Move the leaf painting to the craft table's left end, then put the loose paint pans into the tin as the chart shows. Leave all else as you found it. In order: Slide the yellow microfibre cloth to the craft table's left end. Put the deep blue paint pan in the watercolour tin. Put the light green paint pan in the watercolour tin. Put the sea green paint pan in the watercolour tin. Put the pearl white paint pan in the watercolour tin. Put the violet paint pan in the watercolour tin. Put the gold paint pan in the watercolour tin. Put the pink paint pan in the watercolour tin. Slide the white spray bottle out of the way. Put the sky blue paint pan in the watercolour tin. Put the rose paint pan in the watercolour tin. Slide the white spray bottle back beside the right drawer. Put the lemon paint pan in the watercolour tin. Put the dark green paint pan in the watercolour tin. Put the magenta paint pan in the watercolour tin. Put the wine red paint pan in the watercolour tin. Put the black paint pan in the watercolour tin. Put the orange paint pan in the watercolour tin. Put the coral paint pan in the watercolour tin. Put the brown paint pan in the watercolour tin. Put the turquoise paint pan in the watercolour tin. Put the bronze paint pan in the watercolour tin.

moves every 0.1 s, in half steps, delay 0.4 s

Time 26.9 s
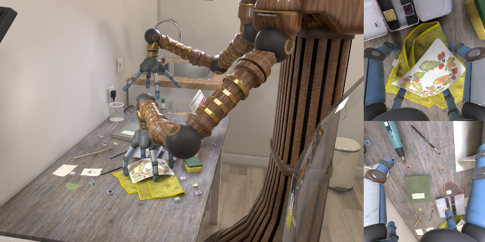C519 R465632759500600500529500404195t500390679i646500657m500609679r354500657e556601792 L471681624505600498594495532170t500593679i591500679m500404679r409500679e504610527

Lt500497500i498500500
Lt500496500i496500500m500507501r505500500
L504496498t500496500i496500500m500507501r506500500
L504492498t500496500i496500500m500508501r506500500
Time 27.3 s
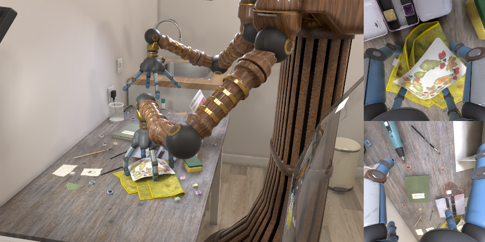C519 R465632759500600500529500404195t500390679i646500657m500609679r354500657e556601792 L471680624505600498594496533166t500594679i585500679m500409679r413500679e504610527

L501488497t500496500i496500500m500507500r505500500
L501486497t500496500i496500500m500506500r505500500
L501488497t500495500i496500500m499505500r505500500
L501488497t500495500i496500500m499505500r506500500
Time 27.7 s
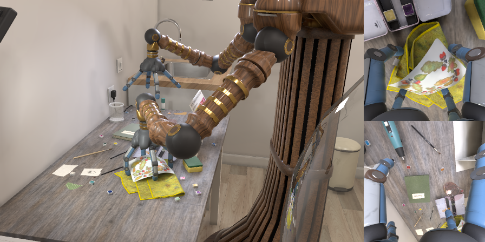C519 R465632759500600500529500404195t500390679i646500657m500609679r354500657e556601792 L471680624506600498594495532157t500590679i581500679m500414679r417500679e504610527

L502488499t500495500i496500500m499505500r506500500
L502490499t500496500i496500500m500505500r506500500
L502492499t500496500i496500500m500505500r505500500
L501492497t500495500i496500500m500505500r505500500
